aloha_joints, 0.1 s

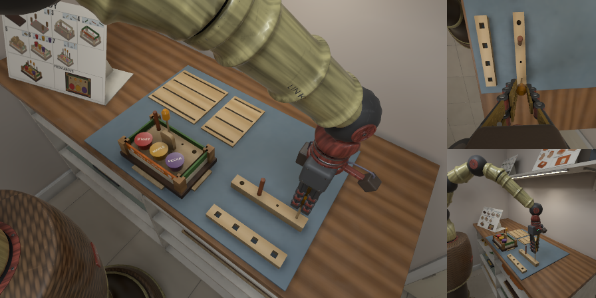R joints 15 27 28 75 0 47 -129, 675 -172 134, 3 -1 -100, 91 41 3, 20. Torso joints 312. Base. Camera 358 -326 695, 32 52 -79, 87 -49 3
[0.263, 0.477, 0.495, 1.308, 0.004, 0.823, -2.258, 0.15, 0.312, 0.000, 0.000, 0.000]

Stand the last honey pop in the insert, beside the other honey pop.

[0.263, 0.446, 0.477, 1.314, 0.005, 0.866, -2.258, 0.09, 0.312, 0.000, 0.000, 0.000]
